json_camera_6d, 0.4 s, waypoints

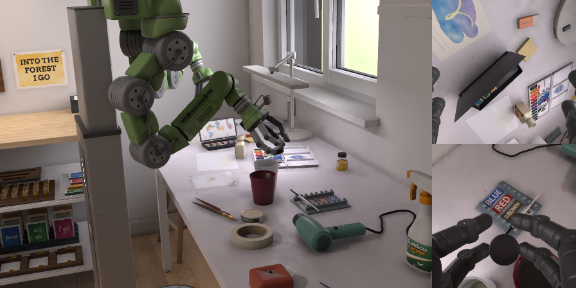R 194 3 1681, 68 73 -9, -50 36 -79, 17, tips 18 -19 144, 18 15 143, -18 23 146, -18 -23 146. L -7 -193 2413, 46 89 -4, 83 -44 -33, 126, tips 18 74 147, 18 -74 147, -18 -74 147, -18 74 147. Base. Camera 649, -5 -96 -27
{"right": {"position": [0.194, 0.003, 1.681], "rotation": [0.540, -0.582, -0.608, -0.497, 0.363, -0.788], "gripper": 0.017, "thumb": [0.018, -0.019, 0.144], "index": [0.018, 0.015, 0.143], "middle": [-0.018, 0.023, 0.146], "ring": [-0.018, -0.023, 0.146]}, "left": {"position": [-0.007, -0.193, 2.413], "rotation": [0.310, -0.119, 0.943, 0.833, -0.443, -0.330], "gripper": 0.126, "thumb": [0.018, 0.074, 0.147], "index": [0.018, -0.074, 0.147], "middle": [-0.018, -0.074, 0.147], "ring": [-0.018, 0.074, 0.147]}, "base": [0.000, 0.000, 0.000]}

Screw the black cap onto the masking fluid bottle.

{"right": {"position": [0.194, 0.003, 1.681], "rotation": [0.540, -0.582, -0.608, -0.497, 0.362, -0.788], "gripper": 0.000, "thumb": [0.018, 0.009, 0.130], "index": [0.018, -0.020, 0.121], "middle": [-0.018, -0.023, 0.117], "ring": [-0.018, 0.023, 0.117]}, "left": {"position": [-0.006, -0.193, 2.413], "rotation": [0.310, -0.120, 0.943, 0.833, -0.443, -0.330], "gripper": 0.126, "thumb": [0.018, 0.074, 0.147], "index": [0.018, -0.074, 0.147], "middle": [-0.018, -0.074, 0.147], "ring": [-0.018, 0.074, 0.147]}, "base": [-0.009, -0.009, 0.019]}
